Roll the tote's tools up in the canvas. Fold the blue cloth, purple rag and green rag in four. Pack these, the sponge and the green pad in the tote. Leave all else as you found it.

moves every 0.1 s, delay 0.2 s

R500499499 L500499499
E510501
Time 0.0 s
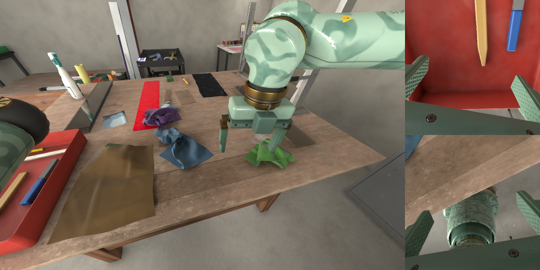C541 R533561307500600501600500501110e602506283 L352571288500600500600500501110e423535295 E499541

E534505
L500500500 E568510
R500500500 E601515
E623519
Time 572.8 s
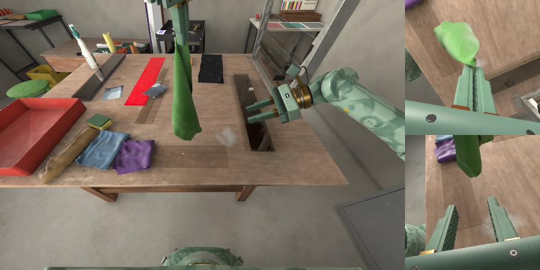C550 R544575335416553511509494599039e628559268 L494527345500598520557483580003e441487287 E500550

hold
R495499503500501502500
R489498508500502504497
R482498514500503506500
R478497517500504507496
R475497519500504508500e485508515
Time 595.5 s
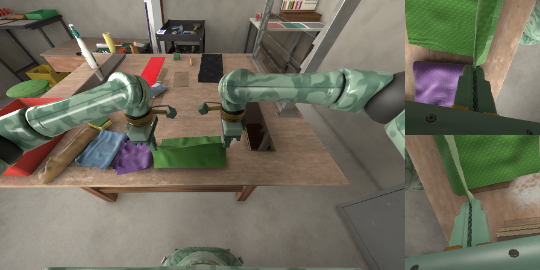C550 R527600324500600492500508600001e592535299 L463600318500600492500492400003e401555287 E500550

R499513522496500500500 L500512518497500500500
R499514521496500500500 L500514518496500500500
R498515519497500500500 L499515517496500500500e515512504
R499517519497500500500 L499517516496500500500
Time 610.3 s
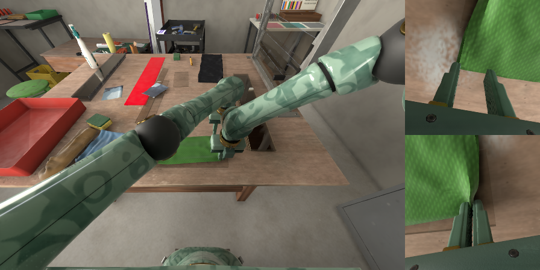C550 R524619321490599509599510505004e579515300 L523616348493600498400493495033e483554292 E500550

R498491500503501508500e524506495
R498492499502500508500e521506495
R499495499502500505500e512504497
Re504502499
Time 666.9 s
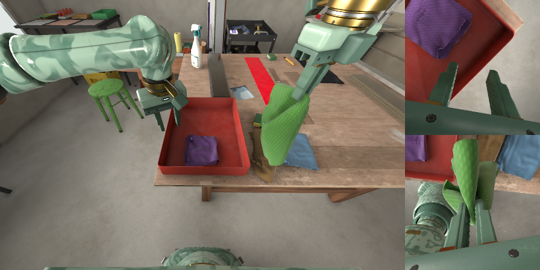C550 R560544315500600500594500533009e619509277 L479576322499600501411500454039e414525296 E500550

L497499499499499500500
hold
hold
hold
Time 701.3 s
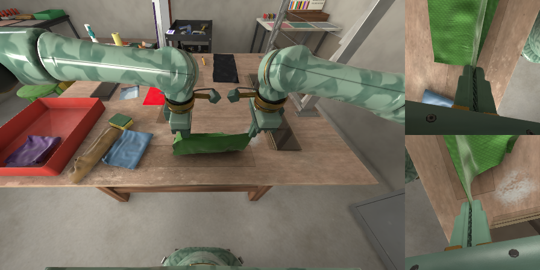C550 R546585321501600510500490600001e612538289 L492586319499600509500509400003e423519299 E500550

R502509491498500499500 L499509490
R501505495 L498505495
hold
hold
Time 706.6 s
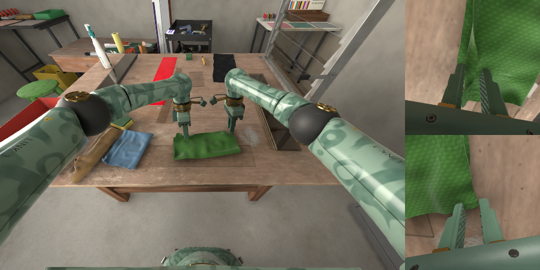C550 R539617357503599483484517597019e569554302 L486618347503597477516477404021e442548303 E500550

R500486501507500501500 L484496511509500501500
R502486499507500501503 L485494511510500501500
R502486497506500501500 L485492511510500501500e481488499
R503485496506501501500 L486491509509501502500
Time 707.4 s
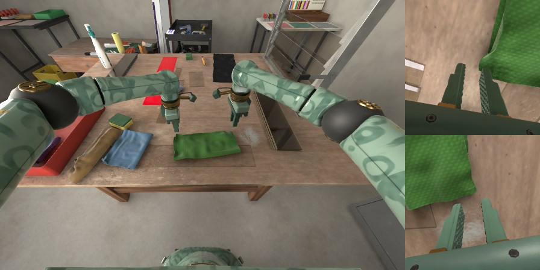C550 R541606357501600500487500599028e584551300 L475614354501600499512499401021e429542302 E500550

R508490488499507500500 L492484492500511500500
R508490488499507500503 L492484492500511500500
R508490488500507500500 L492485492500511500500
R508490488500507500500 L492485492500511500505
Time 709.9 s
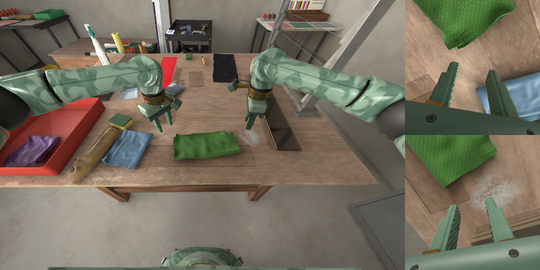C550 R550594343500600500517500599034e603542294 L469599341502600501428502430038e411538296 E500550

L506505494501517500500
L506505493500517499500
L505505493500518499500e500504500
L504505493501518499500
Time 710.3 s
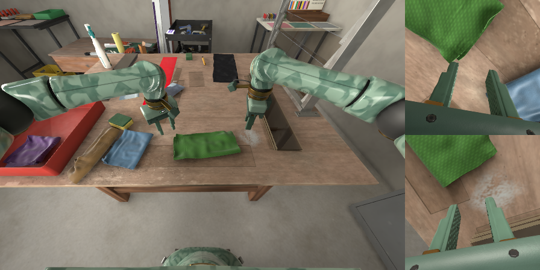C550 R550594343500600500517500599034e604542294 L471601338503600501415503448038e411540296 E500550

L505505494501517499503
L505505494501517499500
L505506495500517500500
L505512494500512500500
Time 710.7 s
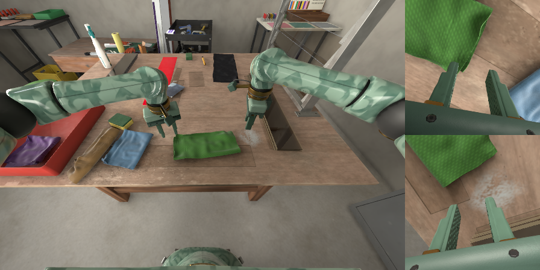C550 R550594342500600500517500599034e604542294 L473603336505600501404505471041e411543296 E500550

L506518494500506500500
L505518494
L503514496
L501507498
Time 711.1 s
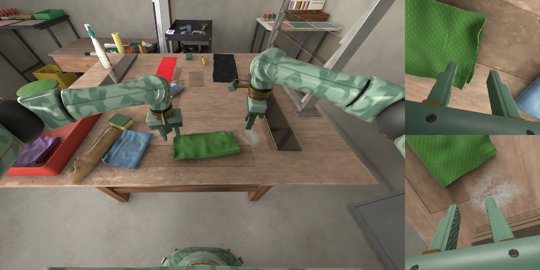C550 R550594342500600500517500599034e604542294 L476609333505600500401505489041e412548296 E500550

hold
L500500500
hold
hold
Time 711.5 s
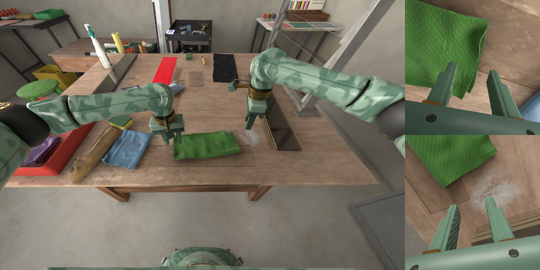C550 R550594342500600500517500599034e604542294 L476612333505600500401505489041e412549295 E500550

L500501499
L501504499500500500496
L501508500
L501511500
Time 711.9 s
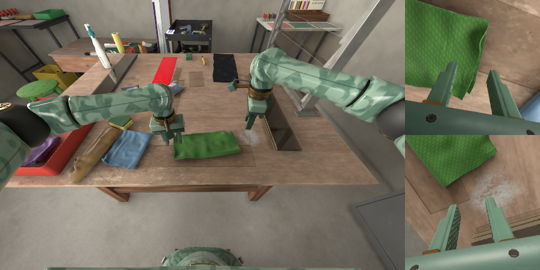C550 R550594342500600500517500599034e604542294 L476613333505600500401505488041e412549295 E500550

L501513500
L501512499
L500509500
L500507499
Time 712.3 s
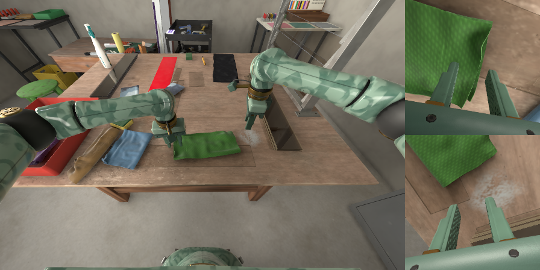C550 R550594342500600500517500599034e604542294 L477618333505600500401505489037e413552295 E500550

hold
hold
hold
L500500500
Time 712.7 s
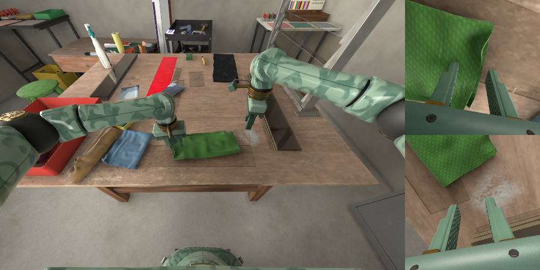C550 R550594342500600500517500599034e604542294 L477620333505600500401505489037e414554295 E500550

L500501500
hold
L500501499
L500502499
hold
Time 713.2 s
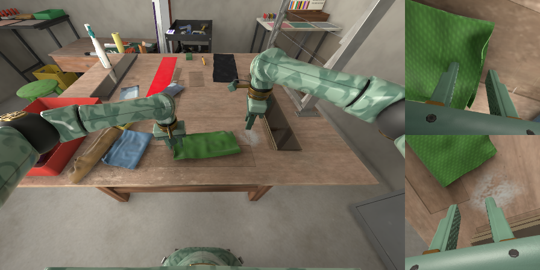C550 R550594342500600500517500599034e604542294 L477621333505600500401505489037e414554295 E500550

L500501500
L500502500
L501502500500500499493
L502501500
L503501500500500500491
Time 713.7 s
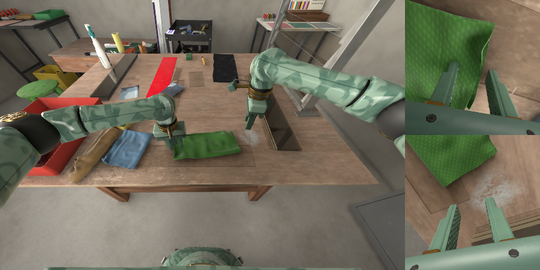C550 R550594343500600500517500599034e604542294 L477621333505600500401505489035e414555295 E500550

L505501500500500500490
L504501499500500500496
L504501499
L503501500500500500493
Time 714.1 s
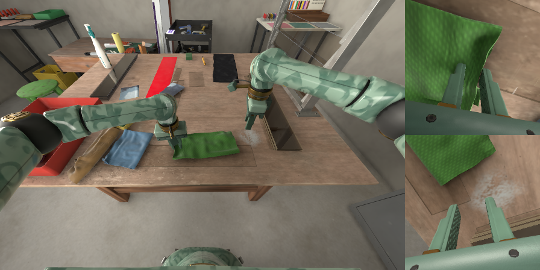C550 R550594342500600500517500599034e603542294 L478621333505600500401505489018e415555295 E500550

L504501500
L503501500500500500497
L503501500
L503501500500500500495
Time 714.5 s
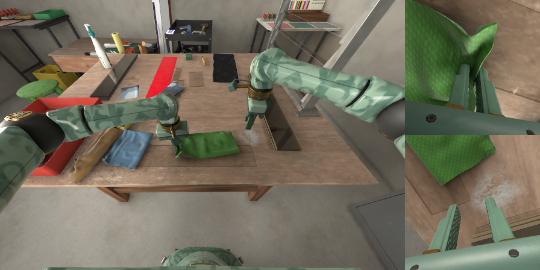C550 R550594343500600500517500599034e603542294 L480621333505600500401505489006e416555296 E500550

hold
L501501499
hold
hold
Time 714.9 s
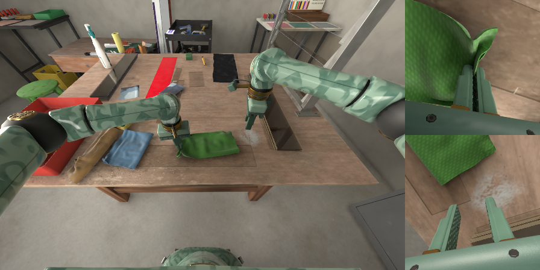C550 R550594342500600500517500599034e604542294 L481621333505600500401505489003e417555296 E500550

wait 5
L500497499
L501494499
L501489500
L501485500
L502483500
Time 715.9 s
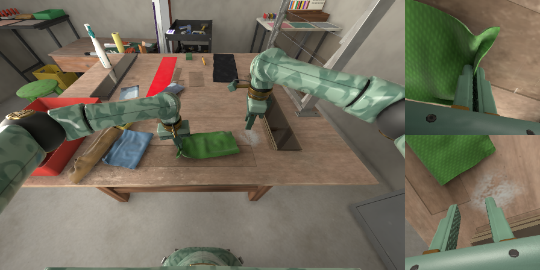C550 R550594342500600500517500599034e604542294 L481620333506600500401505489003e417554296 E500550

L504484500
L505484500
L505484499
L505483500
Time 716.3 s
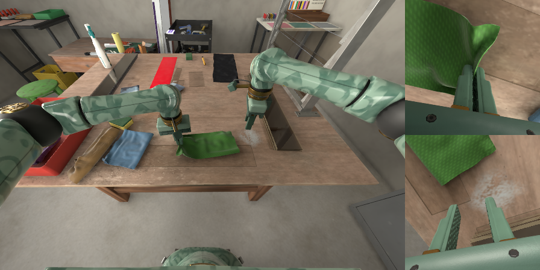C550 R550594342500600500517500599034e604542294 L482613333506600500401506489003e417551297 E500550

L505484500
L505484500
L505484500
L504487499
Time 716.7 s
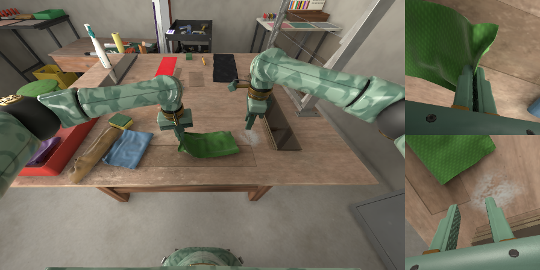C550 R550594342500600500517500599034e604542294 L484606334506600500401505489003e419546299 E500550

L503490500
hold
hold
hold
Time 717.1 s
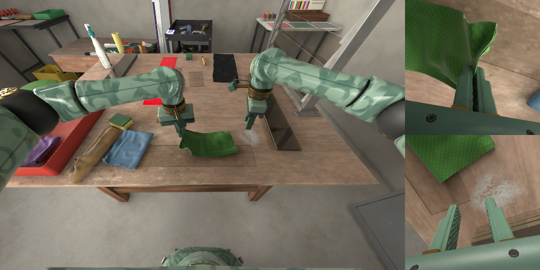C550 R550594342500600500517500599034e604542294 L486602334506600500401506489003e419543299 E500550

hold
L502493499
L503486498500501501500
L506478498501502501500
L507474498500503501500
L508470498500503501500
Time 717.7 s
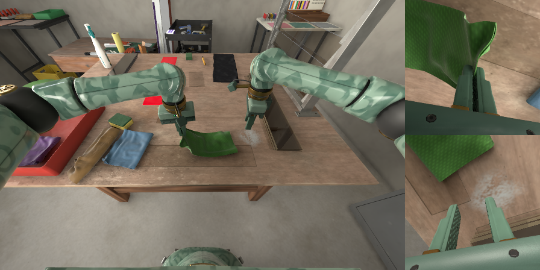C550 R550594342500600500517500599034e604542294 L486599334505600500401505489003e420541299 E500550

L508470498
L507470497500502500500
L506470497500503500500
L504470497500503501500
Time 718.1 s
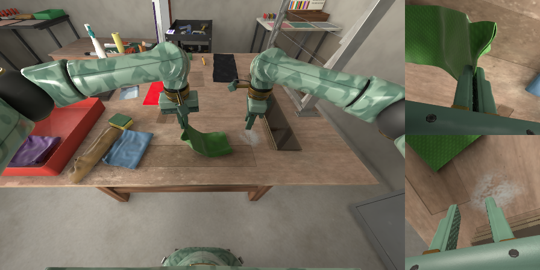C550 R550594342500600500517500599034e603542294 L490586333504600500400504493003e423532301 E500550

L501469497500502501500
L497469497500502501500
L494470497
L492471497500501502500
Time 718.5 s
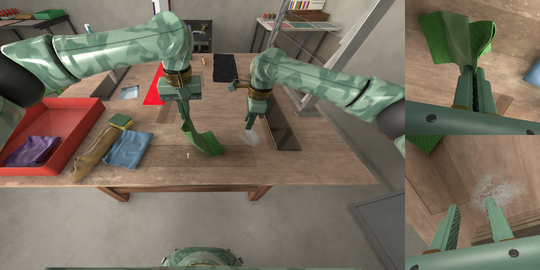C550 R550594342500600500517500599034e603542294 L491574332503600501400503497003e425524300 E500550

L490471497500501502500
L488471497
L488472496499501501500
L488472496499502502500
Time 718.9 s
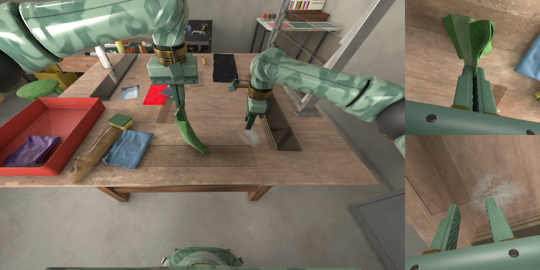C550 R550594342500600500517500599034e603542294 L488563331502600501400502498003e424518298 E500550

L489471497
L489471497
L490471497
L490471497
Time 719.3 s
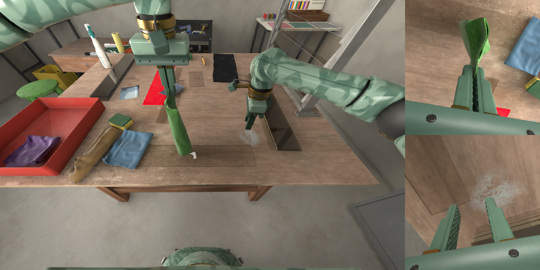C550 R550594342500600500517500599034e603542294 L483550330500600500400500500003e421508294 E500550

L491472497
L492477497
L494483498
L497491498
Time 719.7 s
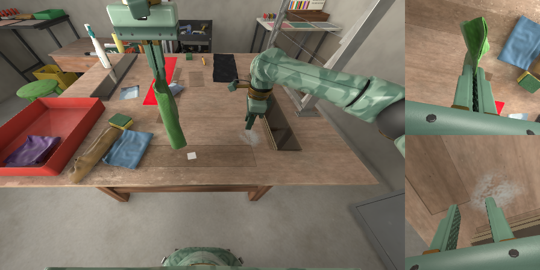C550 R550594342500600500517500599034e604542294 L479539329500600500400500500003e420503292 E500550

L499496499
hold
hold
hold
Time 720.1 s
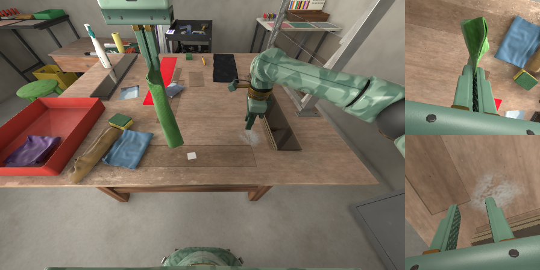C550 R550594342500600500517500599034e604542294 L478535328500600500400500500003e420500290 E500550

hold
hold
hold
hold
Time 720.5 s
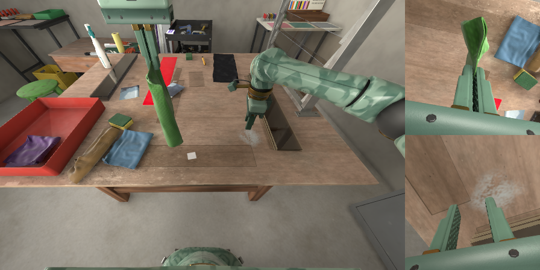C550 R550594342500600500517500599034e604542294 L478535328500600500400500500003e420500290 E500550

hold
hold
hold
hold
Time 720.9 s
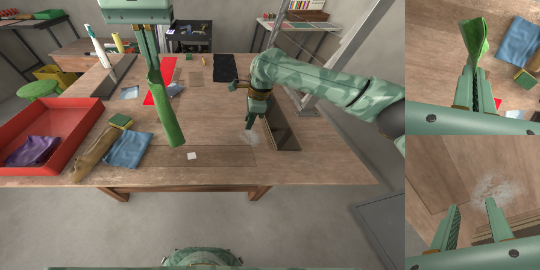C550 R550594342500600500517500599034e604542294 L478535328500600500400500500003e420500290 E500550

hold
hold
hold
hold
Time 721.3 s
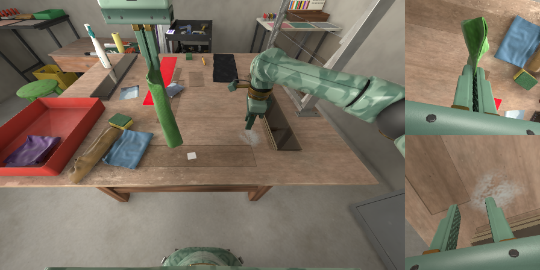C550 R550594342500600500517500599034e604542294 L478535328500600500400500500003e420500290 E500550

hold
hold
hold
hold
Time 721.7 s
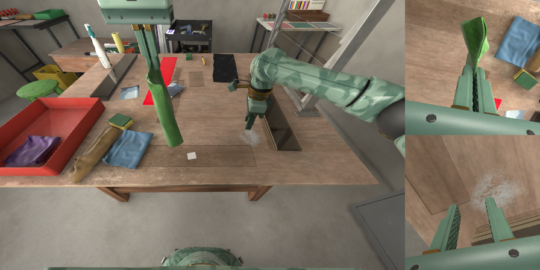C550 R550594342500600500517500599034e604542294 L478535328500600500400500500003e420500290 E500550

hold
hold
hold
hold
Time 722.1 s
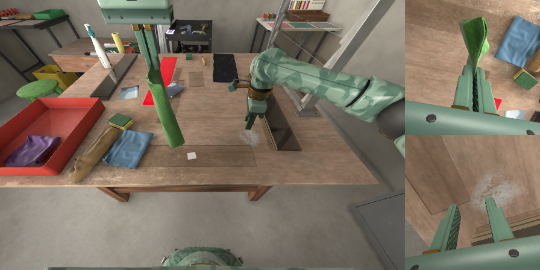C550 R550594342500600500517500599034e604542294 L478535328500600500400500500003e420500290 E500550

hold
B500502500
B500508500
B500516500
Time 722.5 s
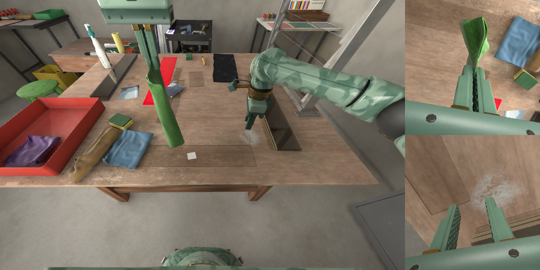C550 R550594342500600500517500599034e604542294 L478535328500600500400500500003e420500290 E500550

L498500499501500500500 B500524500
B500531500
B500538500
B500545500
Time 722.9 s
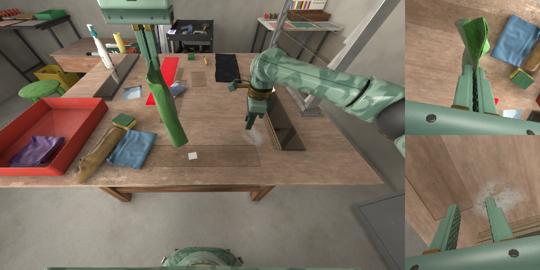C550 R550594342500600500517500599034e603542294 L478535328500600500400500500003e420500290 E500550

B500551500
B500556500
B500561500
B501564499
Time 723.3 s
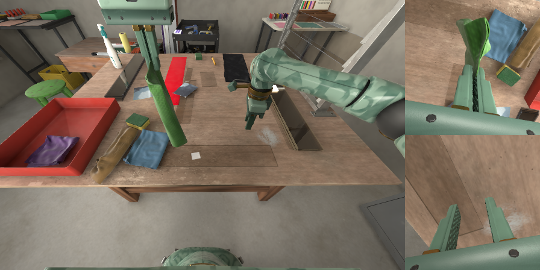C550 R550594342500600500517500599034e603542294 L478535328500600501400500500003e420500290 E500550

B501567499
R500499500 B500569500
B500570500
B500570500
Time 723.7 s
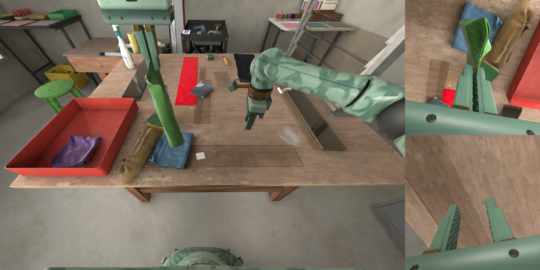C550 R550594342500600500517500599034e603542294 L478535328500600501400500500003e420500290 E500550

B500570500
B500568500
B500566500
B500562500
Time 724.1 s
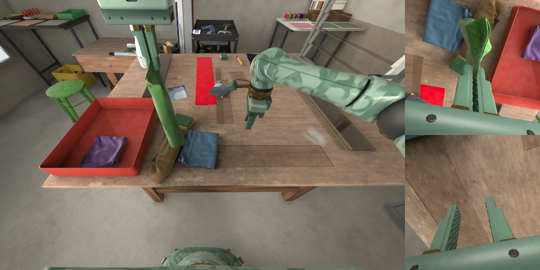C550 R550594343500600500517500599034e604542294 L478535328500600501400500500003e420500290 E500550

B500558500
B500552500
B500546500
B500540500
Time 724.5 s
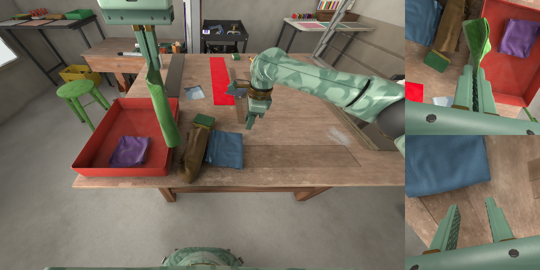C550 R550594343500600500517500599034e604542294 L478535328500600501400500500003e420500290 E500550

B500534500
B500526500
B500518500
B500510500
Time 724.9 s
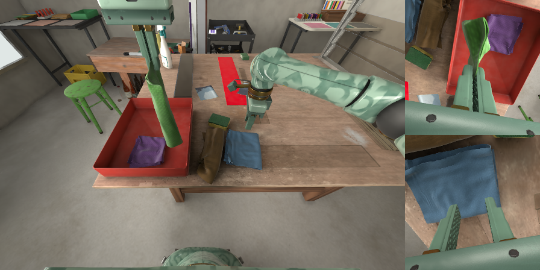C550 R550594343500600500517500599034e604542294 L478535328500600501400500500003e420500290 E500550

hold
hold
hold
hold
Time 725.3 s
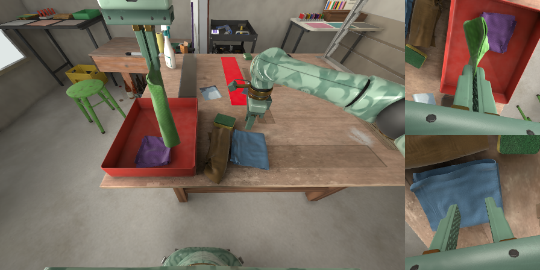C550 R550594343500600500517500599034e604542294 L478535328500600501400500500003e420500290 E500550

hold
hold
hold
hold
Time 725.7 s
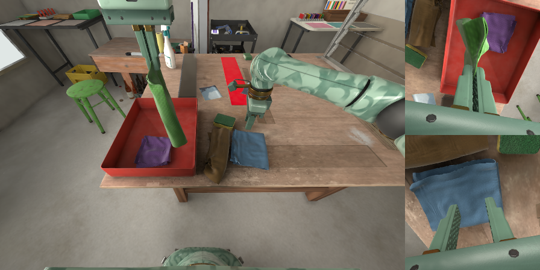C550 R550594343500600500517500599034e604542294 L478535328500600501400500500003e420500290 E500550

hold
hold
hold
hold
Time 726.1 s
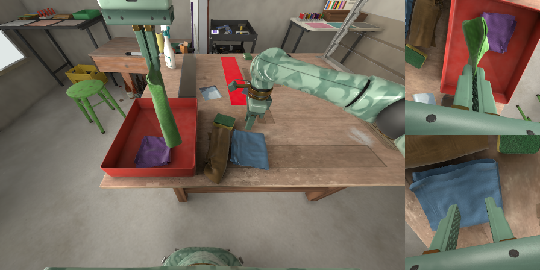C550 R550594343500600500517500599034e604542294 L478535328500600501400500500003e420500290 E500550

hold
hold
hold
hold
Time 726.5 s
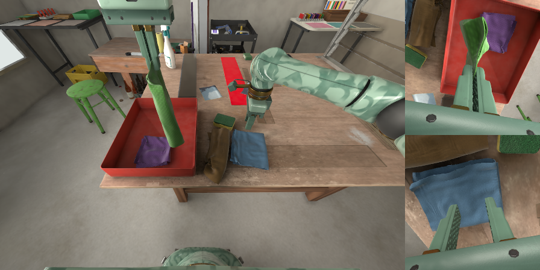C550 R550594343500600500517500599034e604542294 L478535328500600501400500500003e420500290 E500550

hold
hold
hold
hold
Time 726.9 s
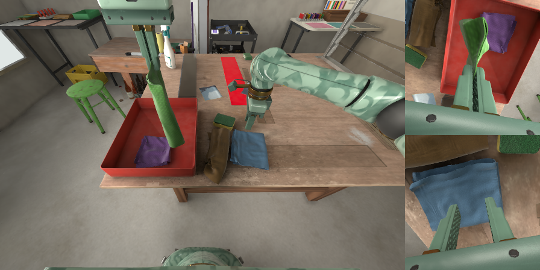C550 R550594343500600500517500599034e604542294 L478535328500600501400500500003e420500290 E500550

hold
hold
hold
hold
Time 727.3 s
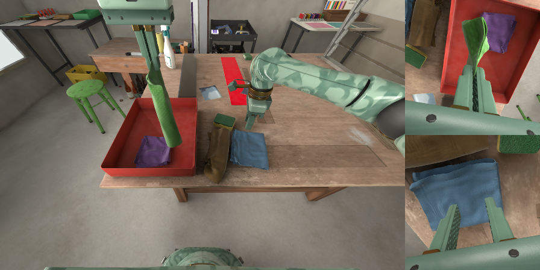C550 R550594343500600500517500599034e604542294 L478535328500600501400500500003e420500290 E500550

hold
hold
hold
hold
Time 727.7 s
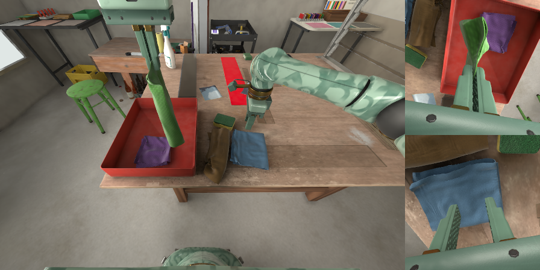C550 R550594343500600500517500599034e604542294 L478535328500600501400500500003e420500290 E500550

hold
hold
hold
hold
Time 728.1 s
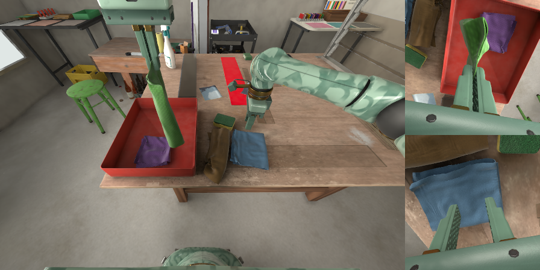C550 R550594343500600500517500599034e604542294 L478535328500600501400500500003e420500290 E500550

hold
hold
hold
L500500499
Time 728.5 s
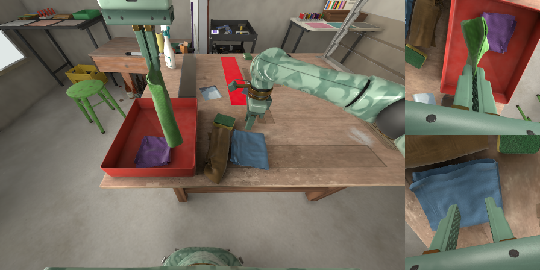C550 R550594343500600500517500599034e604542294 L478535328500600501400500500003e420500290 E500550

L500503499
L499507499
L499512499
L499516500
